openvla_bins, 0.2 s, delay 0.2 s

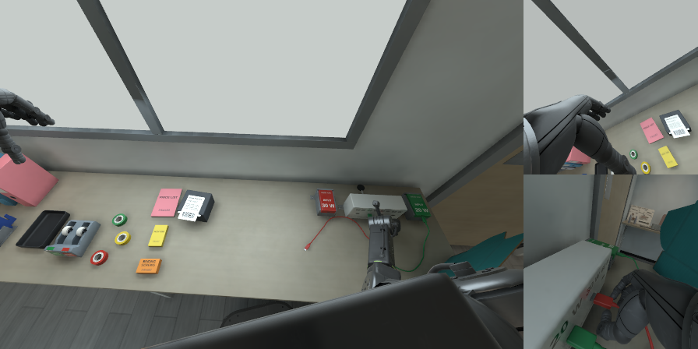R 512 201 829, 5 18 98, 99 8 -7, 11, tips 15 23 90, 15 56 91, 6 37 62, -9 34 56, -18 33 51. L -404 -65 344, 0 62 79, 21 77 -60, 81, tips 13 10 103, 18 -89 104, 3 -90 105, -11 -90 102, -24 -88 86. Base. Head -12 52. Camera 819, 0 -61 -79

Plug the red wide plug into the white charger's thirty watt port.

128 128 128 128 128 128 35 128 130 128 128 128 128 128 128 128 128 128 128 128 128 128 128 128 128 128 128 128 255 128 128 128 128 128 128 128 128 128 128 128 128 128 128 128 128 128 128 128 128
